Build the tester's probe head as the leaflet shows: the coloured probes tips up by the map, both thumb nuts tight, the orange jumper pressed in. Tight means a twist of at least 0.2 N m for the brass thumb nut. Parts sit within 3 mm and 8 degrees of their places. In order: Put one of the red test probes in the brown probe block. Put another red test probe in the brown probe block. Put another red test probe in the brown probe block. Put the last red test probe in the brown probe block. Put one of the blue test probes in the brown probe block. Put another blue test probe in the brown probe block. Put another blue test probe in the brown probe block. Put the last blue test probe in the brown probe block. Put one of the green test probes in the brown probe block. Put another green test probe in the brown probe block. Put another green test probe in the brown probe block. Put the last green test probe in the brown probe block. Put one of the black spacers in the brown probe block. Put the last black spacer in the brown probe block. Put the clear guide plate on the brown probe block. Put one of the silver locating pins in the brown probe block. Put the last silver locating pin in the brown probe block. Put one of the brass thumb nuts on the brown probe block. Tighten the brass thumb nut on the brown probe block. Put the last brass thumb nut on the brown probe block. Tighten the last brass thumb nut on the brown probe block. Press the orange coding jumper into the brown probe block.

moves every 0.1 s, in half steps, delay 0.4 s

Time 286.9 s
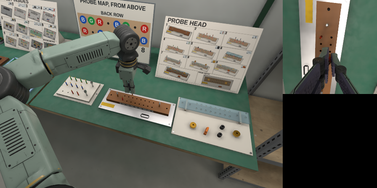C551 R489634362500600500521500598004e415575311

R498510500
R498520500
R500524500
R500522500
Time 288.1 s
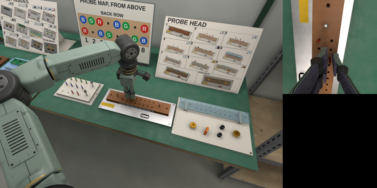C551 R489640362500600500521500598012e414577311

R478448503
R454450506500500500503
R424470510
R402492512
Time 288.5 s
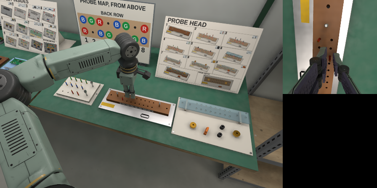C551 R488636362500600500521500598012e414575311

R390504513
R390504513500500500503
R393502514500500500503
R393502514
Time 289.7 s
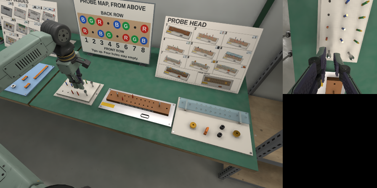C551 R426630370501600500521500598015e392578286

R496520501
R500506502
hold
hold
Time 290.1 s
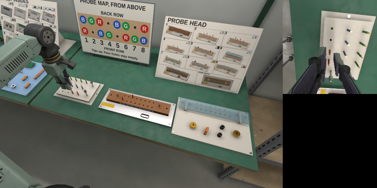C551 R415635371501600500521500598015e390581284

R502514500
R502526498
R500530498
R500526500500500500485
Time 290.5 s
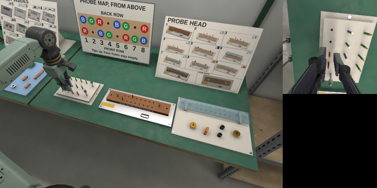C551 R415636371500600500521500598015e390582284

R500514500
R502506500
R500502500
hold
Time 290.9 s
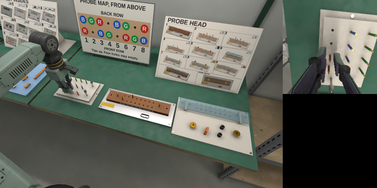C551 R415642371500600500521500598015e390584284

hold
R500496500
R500480500
R500460500
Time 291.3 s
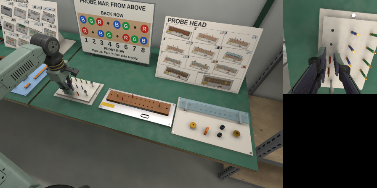C551 R416642371500600500521500598014e390585284

R502440500
R510430498
R541444491
R572468483
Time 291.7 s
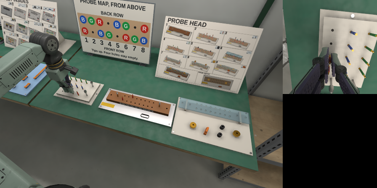C551 R416638371500600500521500598004e390583284

R590488479
R595498478
R602500479
R598500479
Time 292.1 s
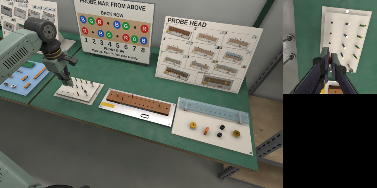C551 R424627369500600501521500598004e392576285

R601500477
R597500477
R601500477
R597500477
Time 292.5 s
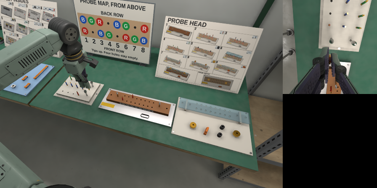C551 R446626364500600500521500598004e395574289

R599500477
R601500477
R598500479
R597500477
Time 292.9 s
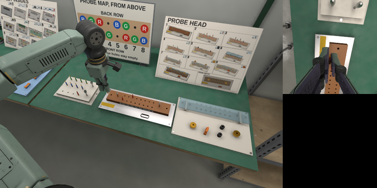C551 R467626359500600500521500598004e402572297

R592502479
R580506481
R551520489
R523536495
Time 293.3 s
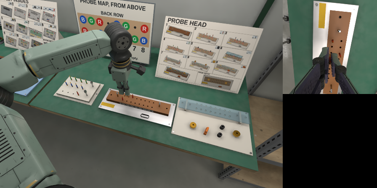C551 R489626354500600500521500598004e412569307

R508540498
R502534500
R498520500
hold
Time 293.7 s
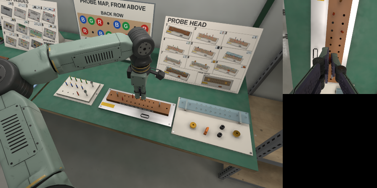C551 R501631351500600500521500598004e419570313

hold
hold
R502510500
R502522500
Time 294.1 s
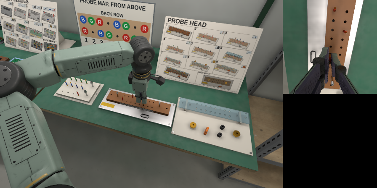C551 R501635351500600500521500598004e419572313

R502526500
R500522500
R500512500
R500504500500500500514
R500498500500500500506
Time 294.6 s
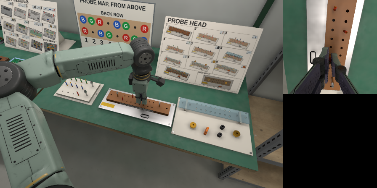C551 R501638351500600500521500598004e419573314

hold
hold
R500496500
R500480500
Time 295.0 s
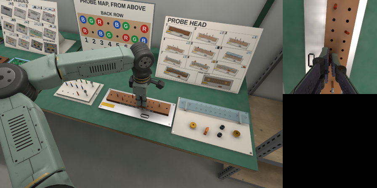C551 R501640351500600500521500598007e419574314

R496462501
R482450504
R463450508500500500503
R434466516
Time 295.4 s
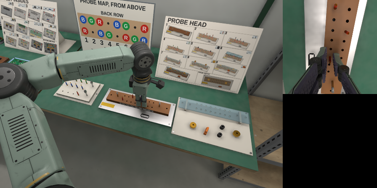C551 R501639351500600500521500598012e419573314

R408490521
R398504521
R396504522
R397502524
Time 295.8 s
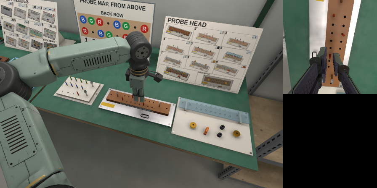C551 R495629352500600500521499598015e414570309

R399502523
R400504521
R400502521
R399502523
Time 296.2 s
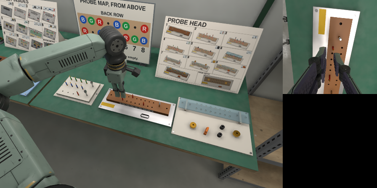C551 R473629357501600500521500598015e402573298

R399502523
R401504523
R400504521
R414508518
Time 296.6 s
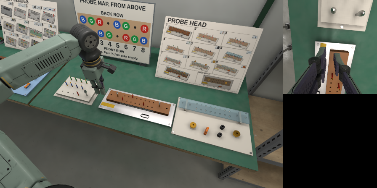C551 R451630362501600500521500598015e395576290

R436516516
R463524510500500502500
R486528503
R498518500
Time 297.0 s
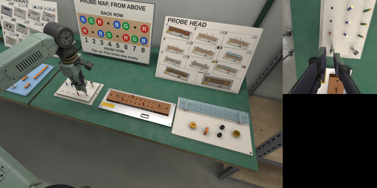C551 R429631367501600500521500598015e391578285

hold
hold
R502514500
R502528500
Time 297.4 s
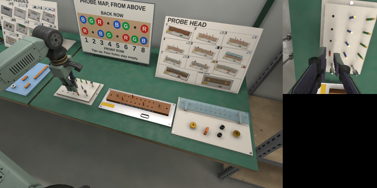C551 R423636369500600500521500598015e391581284

R500532500
R500526500500500500485
R502514500
hold
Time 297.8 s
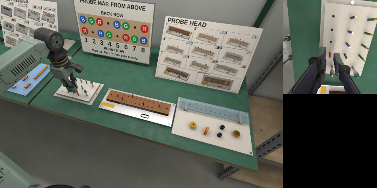C551 R423638368500600500521500598015e390582284

hold
hold
hold
R500498500
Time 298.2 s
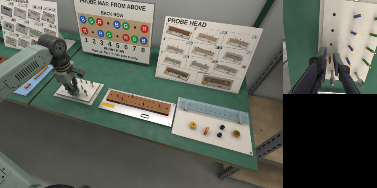C551 R423642368500600500521500598008e390584284

R500482500
R500460500
R502436500
R512428498
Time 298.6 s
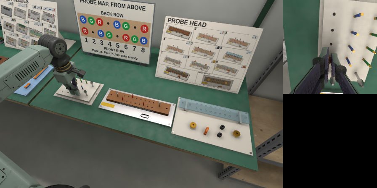C551 R423642369500600500521500598004e390584284

R543446493
R577470488
R597488486
R603496484
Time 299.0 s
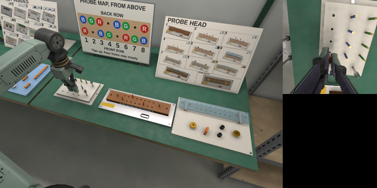C551 R423632368500600500521500598004e391578284

R603500484
R605500484
R603500484
R603500484
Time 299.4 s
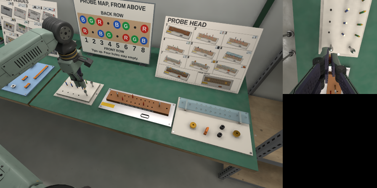C551 R440626366499600500521500598004e395574289

R605500482
R603500482
R603500484
R601500485
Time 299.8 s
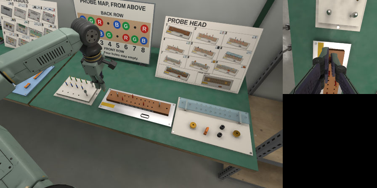C551 R463626362499600500521500598004e403572298

R605502484
R601502485
R593500487
R581502487
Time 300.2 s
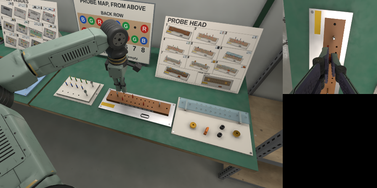C551 R486626359500600500521500598004e414569308

R557520490
R528536496
R508540498
R502534500
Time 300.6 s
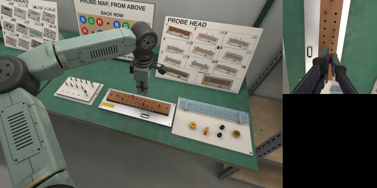C551 R507626356499600500521500598004e428568317

R500520500
R500508500
hold
hold
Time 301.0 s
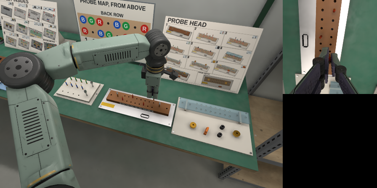C551 R513634354500600500521500598004e430571319

R498510500
R500520500
R500522500
R500520500
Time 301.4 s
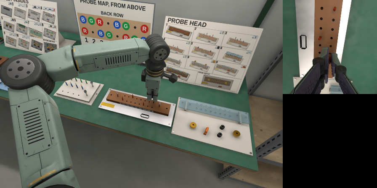C551 R513635354500600500521500598004e430572319

R500512500
R500504500500500500514
R500500500500500500506
R500498500
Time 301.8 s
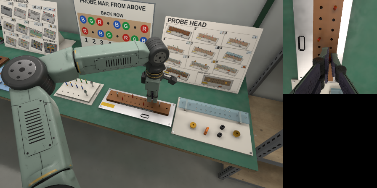C551 R513639355500600500521500598004e429574320

hold
R500496500
R500478500
R496458501
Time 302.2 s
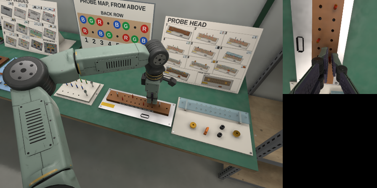C551 R513640355500600500521500598012e429574320

R479450506500502500500
R456452513500502500503
R426470520500504500503
R405492526500504500503
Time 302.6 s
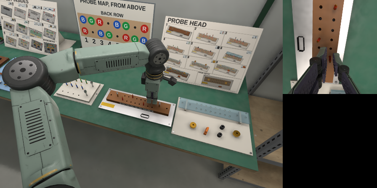C551 R513637355500600500521500598012e429572319

R396502530498504500500
R394502530498506500500
R398502528500506500500
R394502529500504502500
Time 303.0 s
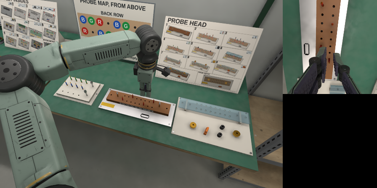C551 R501629358500600500523500597015e420570313

R396502528500504502500
R394502531500506502500
R394502531
R394502531500504500500
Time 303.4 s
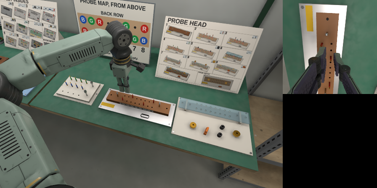C551 R478629364501600500527500596015e408573305

R396504528500506500500
R392504529500506502500
R396502530500504502500
R398502530500504502500
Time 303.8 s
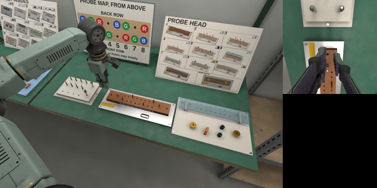C551 R455629371500600500530500595015e401576298

R396502530500504502500
R399502527502504500500
R409508525502504500500
R428514519500504502500
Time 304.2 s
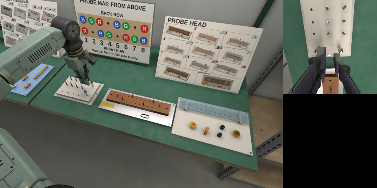C551 R431630377500600499534501594015e397578294

R460524513
R485530505
R498520502
hold
